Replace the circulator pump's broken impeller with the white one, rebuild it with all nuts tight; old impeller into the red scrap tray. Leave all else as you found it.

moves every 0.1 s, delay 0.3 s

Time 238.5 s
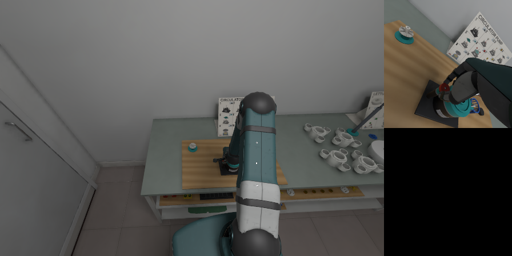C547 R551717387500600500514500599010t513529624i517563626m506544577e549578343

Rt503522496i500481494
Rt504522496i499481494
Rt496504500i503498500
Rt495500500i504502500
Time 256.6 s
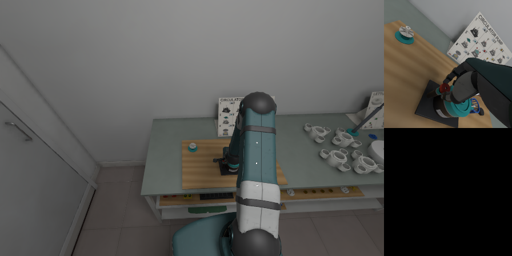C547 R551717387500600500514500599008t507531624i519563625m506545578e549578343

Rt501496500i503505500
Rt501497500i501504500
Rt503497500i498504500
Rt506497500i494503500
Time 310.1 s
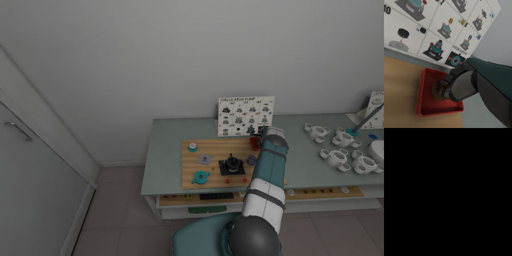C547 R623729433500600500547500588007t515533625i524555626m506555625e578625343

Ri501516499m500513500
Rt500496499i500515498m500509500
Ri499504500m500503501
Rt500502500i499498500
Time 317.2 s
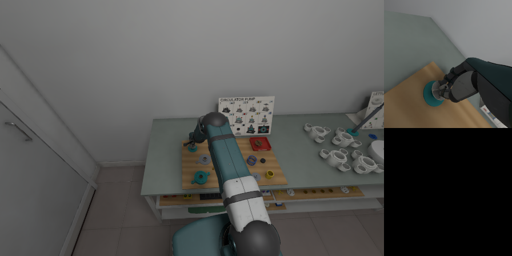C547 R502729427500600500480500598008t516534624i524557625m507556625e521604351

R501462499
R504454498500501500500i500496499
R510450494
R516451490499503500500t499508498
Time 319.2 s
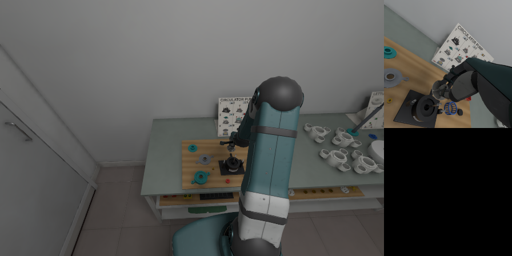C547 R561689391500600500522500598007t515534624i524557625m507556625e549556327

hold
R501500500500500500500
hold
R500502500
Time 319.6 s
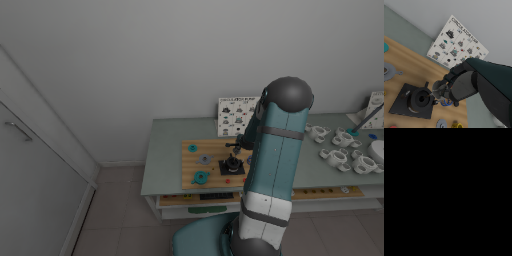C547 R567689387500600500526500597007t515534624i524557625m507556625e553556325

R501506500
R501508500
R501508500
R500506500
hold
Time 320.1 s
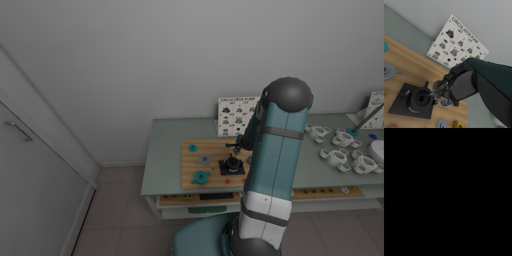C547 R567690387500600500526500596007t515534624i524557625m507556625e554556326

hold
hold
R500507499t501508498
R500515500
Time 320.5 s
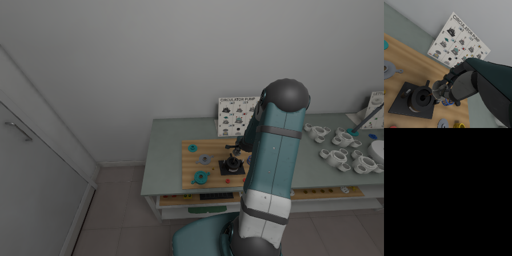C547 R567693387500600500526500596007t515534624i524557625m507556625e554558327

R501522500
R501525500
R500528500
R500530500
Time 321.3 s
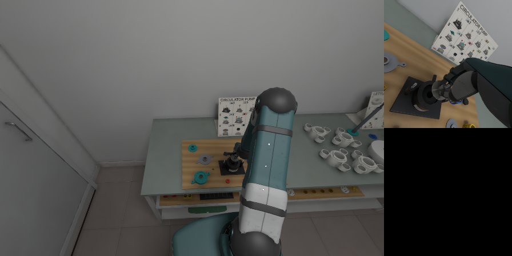C547 R567709387500600500526500596007t516534625i524557625m507556625e557570336

R500519500t499508497
R500511500
R500505500
hold
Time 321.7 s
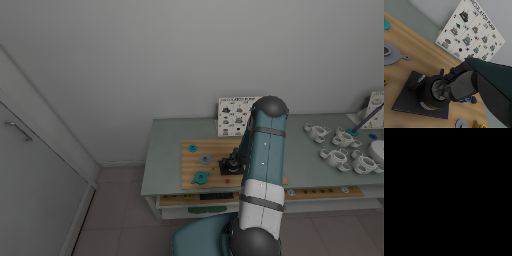C547 R567721387500600499526500596007t516534625i524557625m507556625e558581343

hold
Rt500504499i499498500m500498500
Rt500501500i500501500m500500501
Rt500498500i500502500m500502500
Rt500496500i500504500m500505500
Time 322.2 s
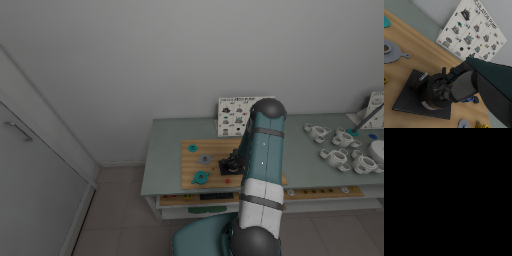C547 R567723387500600500526500596008t516534624i524557626m507556625e559584344

Rt500491500i500511500m500513500
Rt500490500m500514500
Rt500490500i500507500m500513500
Rm500504500
Rt499500500m500499500
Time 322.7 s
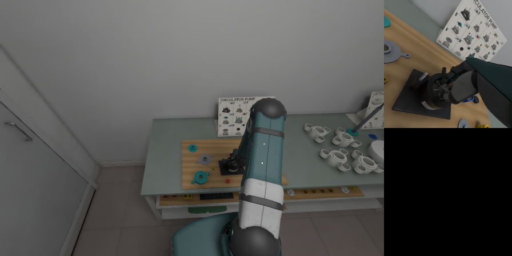C547 R567723387500600500526500596020t515529624i524564626m507563625e559584344

Rt500502500i499499499m500501500
Rt500507500i499497500m500499500
Rt501510498i499495499m500498499
R500494500
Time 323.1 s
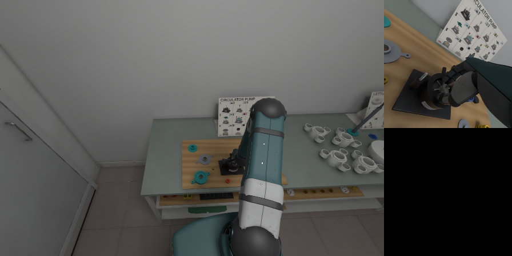C547 R567723387500600500526500596031t515523624i524568626m506570625e559584344

R501482501
R500469501t499496501i501504501m500500501
R500459500
R500454500t499494502
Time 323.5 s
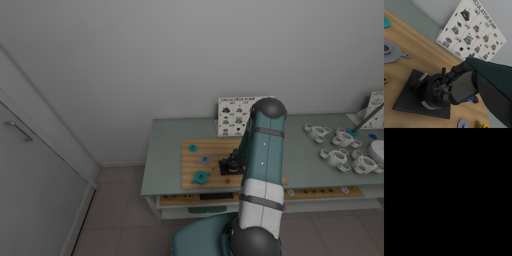C547 R567722387500600500526500596019t516532623i523564625m506568624e559583343

R500453500
R496460499
R489473499500498500500
R477485499500495500500
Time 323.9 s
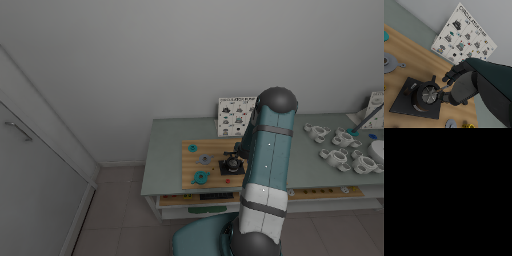C547 R567704387500600500526500596027t515526624i524568626m507568625e557569336

R464494498499492500500
R455501497499490500500
R450506496500488500500
R453517496500489500500
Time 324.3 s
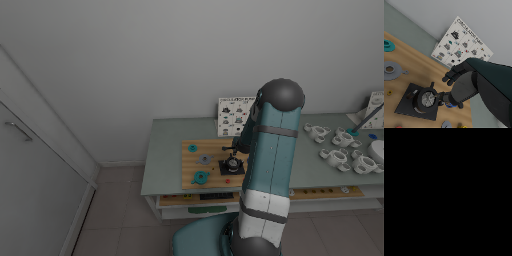C547 R560694387500600500521500598027t515526625i524568626m507568625e552559328

R461531497500491500500
R473542499500494501500
R485546500
R494546499
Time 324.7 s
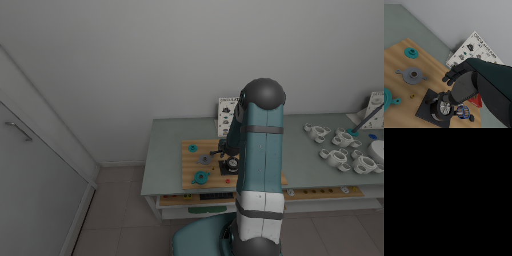C547 R542699385501600500506500600027t515526625i524568626m507568625e543560331

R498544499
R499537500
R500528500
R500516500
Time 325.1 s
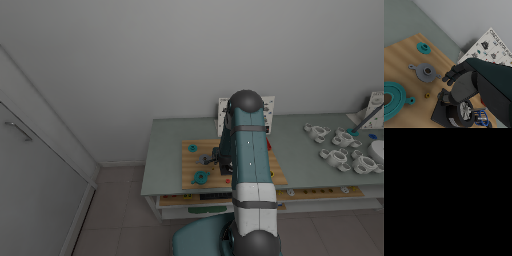C547 R536718385500600499502501600027t515526625i524568626m506568625e539576343

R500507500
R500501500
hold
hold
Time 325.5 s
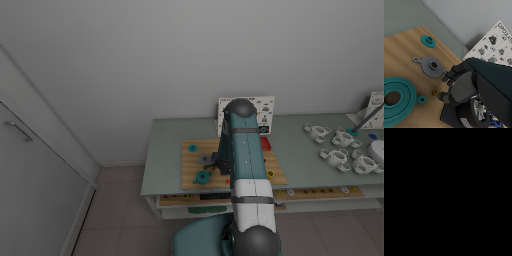C547 R536728385500600500502500600027t515526625i524568626m506568625e539587348

hold
R504503502m500499500
R507506503500501500500
R507510503500502500500
R506513503
R503516502
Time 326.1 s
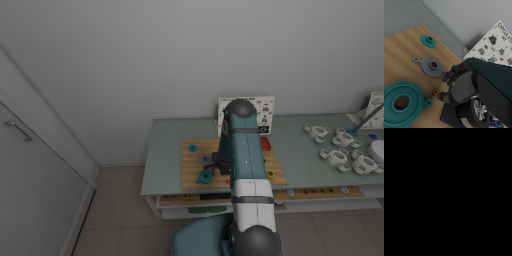C547 R537729385500600500502500600027t515526625i524568626m506568625e540588349

R501517500
R501514500
R500510500
R498506499
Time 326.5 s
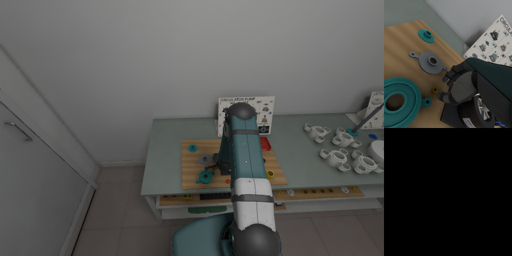C547 R539734386500600500504500600027t515526625i524568626m506567625e541593350

R496503497500499500500
R495501497
R495501497500499500500
R496501498500499500500
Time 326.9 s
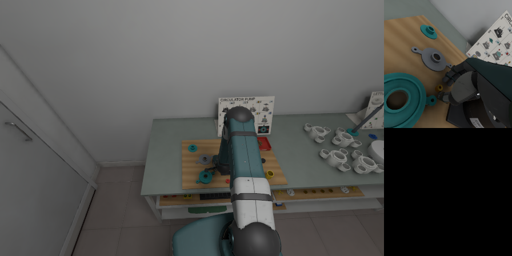C547 R539739386500600500504500600027t515526625i524568626m506567625e541598351

R497501498500499500500
Ri500499500
R499501499t501500500
hold
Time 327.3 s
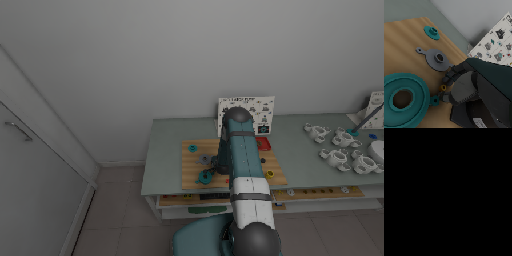C547 R537739385500600500502500600026t515526625i524568626m506567625e540598352

hold
Rt501505500i500494500m500495500
hold
R500500500t500505500i500493500
Rt500505500i500493499m500495500
Rt500504500i500493499m500495500
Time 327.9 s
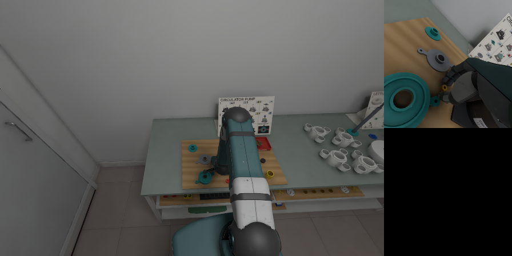C547 R536739385500600500502500600025t515527625i524567626m506566625e539598352

Rt500505500i500494500m500495500
R500500500t500505500i499495500m500495500
Rt500500499i499500500m500495500
Rt500504499i499498499m500499499
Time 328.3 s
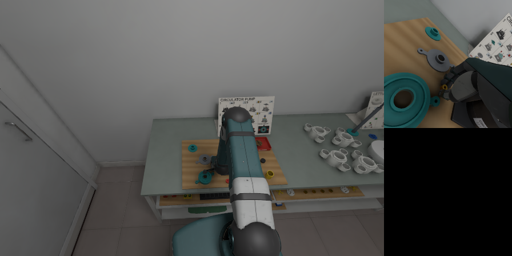C547 R536739385500600500502500600011t515533625i524558625m506560625e539598352

Rt501508497i499496498m500498498
hold
Rt500506498i500497499m500499499
Rm500498499
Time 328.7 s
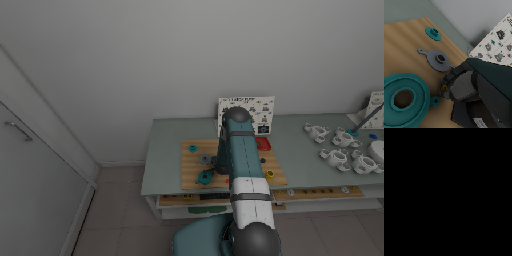C547 R536739385500600500502500600008t515533625i524556626m507556626e539598352

Ri499497499
hold
Rt501506499
hold
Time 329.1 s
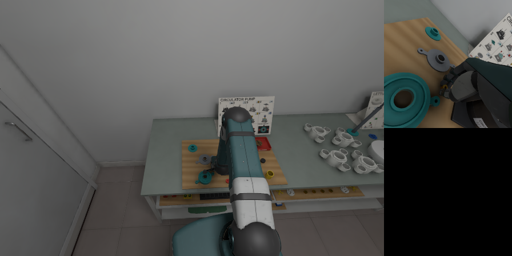C547 R536739385500600500502500600007t515535624i524556625m507558625e539598352

hold
R500499500m499497499
R500492500i499496499
R500484500
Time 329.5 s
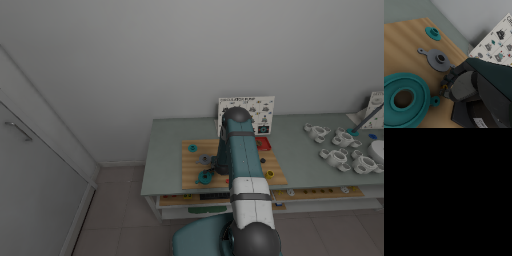C547 R536739385500600500502500600007t515535624i524556625m507558625e539598352

R500473500t501507498
R500465500
R500460500
R500458499
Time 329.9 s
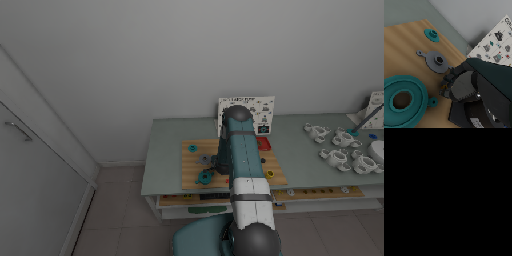C547 R536736385500600500502500600007t515535625i524556626m506557625e539595351

R501456500
R505456501500501500500
R515458501500504500500
R526462502499506500500
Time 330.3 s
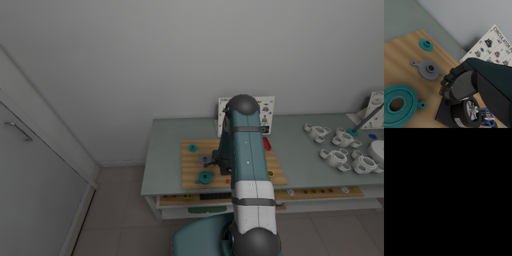C547 R536720385500600500502500600006t515535624i524556626m506557625e539579345

R538474504499509500500
R546486505500511500500
R548495505500511500500
R545499504500510500500
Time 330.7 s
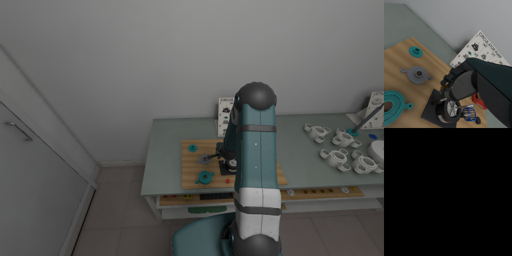C547 R542702385500600500507500600006t515535624i524556626m506557625e542564334

R535500502500507500500
R525500502500505499500
R514500500
hold
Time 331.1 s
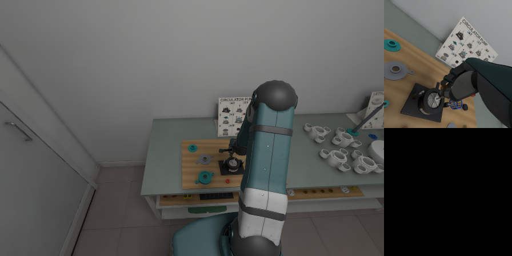C547 R560698387500600500522500598006t515535624i524556626m506557625e552562331

hold
hold
R500504500
R499507500
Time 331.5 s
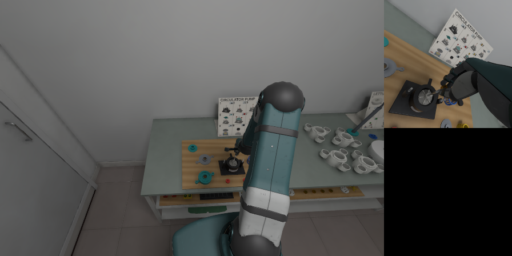C547 R567698387500600500526500596006t515535624i524556626m506557625e555562331

R499508500
R500507500
R500505500
hold
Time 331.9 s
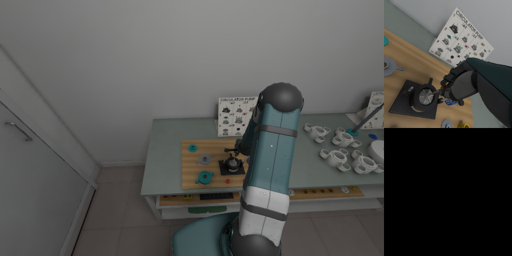C547 R567700387500600500526500597006t515535624i524556626m506557625e555563332

hold
hold
R500507500
R501516500
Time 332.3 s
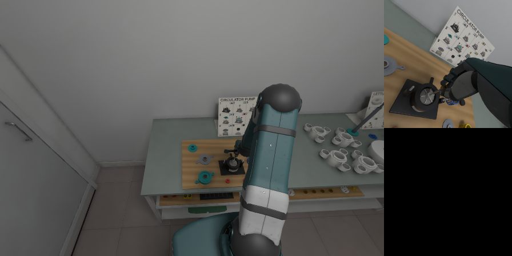C547 R567702387500600500526500597006t515535625i524556626m506557625e556565333

R501523500
R500526501
R500528500t500506498
R500527500t500505499m500499500
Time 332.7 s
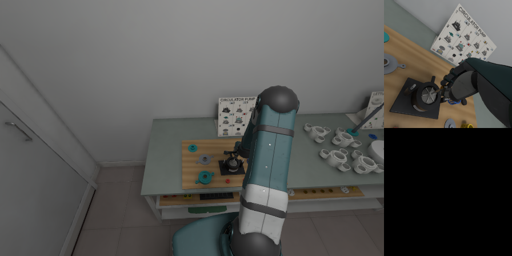C547 R567706387500600500526500597006t515535625i524556626m506557625e556568335

R500521500
R500513500
Ri500497499
R500501500
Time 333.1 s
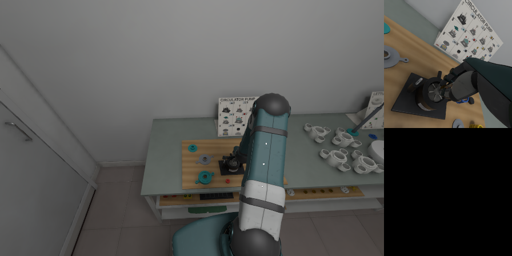C547 R567717387500600500526500597007t515535625i524556626m506557625e558577341

R500501500t500506498m500498499
Rt500505498
Rt500504498i499498499m500499499
Rt500501500i500499500m500499500
Rt500499500i500501500m500501500
Rt500497500i500503500m500504500
Rt500495500i500506500m500506500
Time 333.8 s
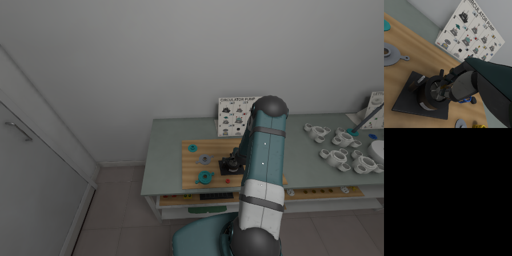C547 R567720387500600500526500597007t514534625i524556626m506557625e558580342

Rt501484500i501519499m500517500
Rt501486500i500518500
Ri499513500
Rt500497500i499504500
hold
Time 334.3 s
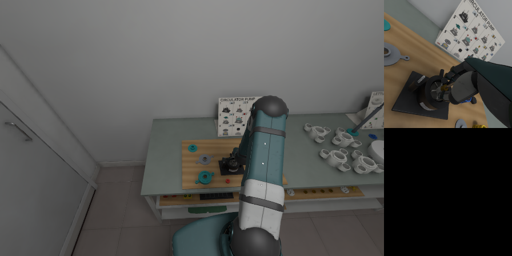C547 R567720387500600500526500597028t515525625i525567625m506568625e558581342

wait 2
R500498500
R500490500
R500481500
R500469500
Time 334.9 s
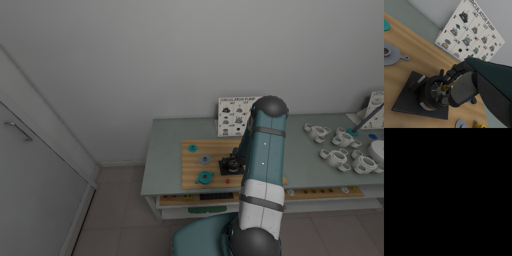C547 R567720387500600500526500597041t515519625i524575625m506575625e558581342

R500461500
R500458500
R499461500
R493470503500499500500
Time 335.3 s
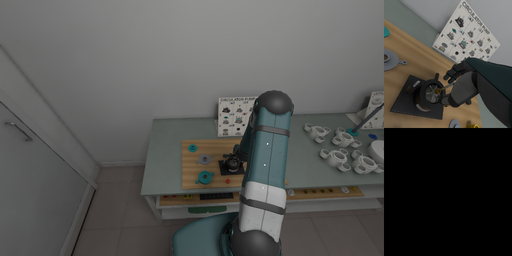C547 R567710387500600500526500597041t515519625i524575625m506575625e557574339

R486480506500497500500
R475490509499494500500
R465497512499491500500
R457501515500490500500
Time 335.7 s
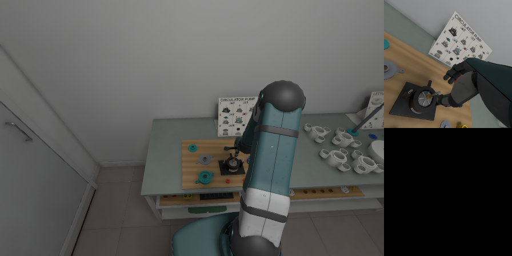C547 R565695388500600501525499597041t515519625i524575625m506575625e554561330

R453503517500489500500
R451507517500489500500
R452513516500490500500
R456522515500491501500
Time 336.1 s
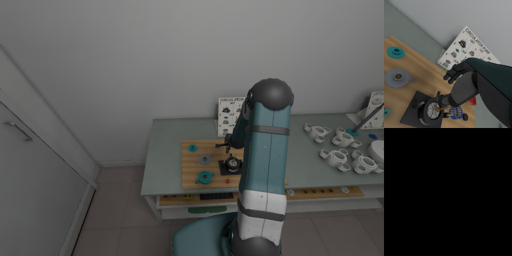C547 R550694393500600500512500599041t515519625i524575625m506575625e547560330

R461530513501492500500
R469538510501494500500
R477543507500496500500
R486545504500498500500
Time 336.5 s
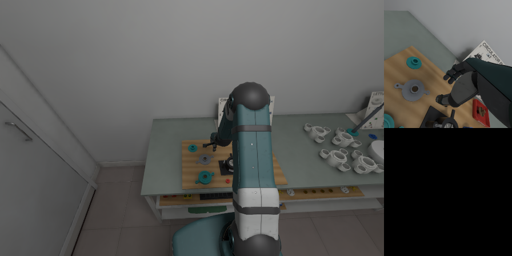C547 R532701400501600499498501600041t515519625i524575625m506575625e538566336

R492542502501499500500
R497532500
R499522500
R500511500
